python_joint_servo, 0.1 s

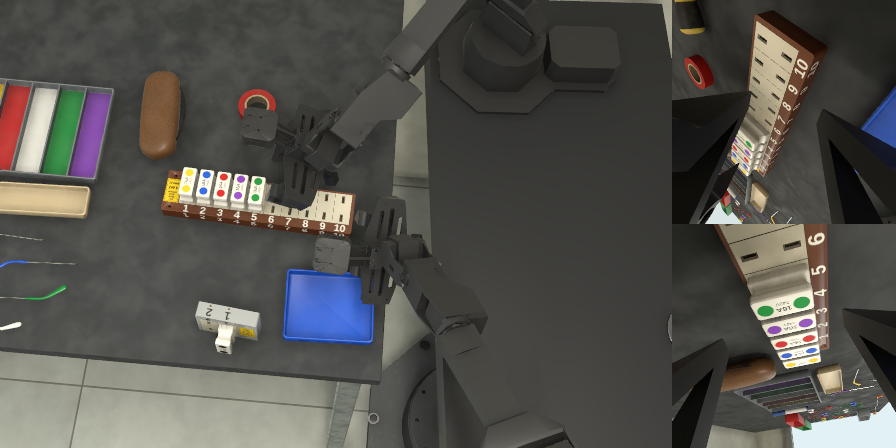R joints 46 14 108 -35 44 74, 432 -208 103, 50 -6 -86, 11 99 -1, 66. L joints 70 37 75 -16 26 82, 306 -122 96, 35 -58 -74, 11 81 -58, 39. Camera 385 389 1304, -4 -40 -92, -100 -1 4
right.servo_j([0.795, 0.245, 1.882, -0.614, 0.774, 1.293])
right.gripper.move(0.066)
left.servo_j([1.216, 0.650, 1.317, -0.285, 0.460, 1.432])
left.gripper.move(0.039)

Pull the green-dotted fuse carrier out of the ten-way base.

right.servo_j([0.795, 0.252, 1.882, -0.623, 0.763, 1.299])
left.servo_j([1.216, 0.665, 1.307, -0.282, 0.453, 1.429])
left.gripper.move(0.032)
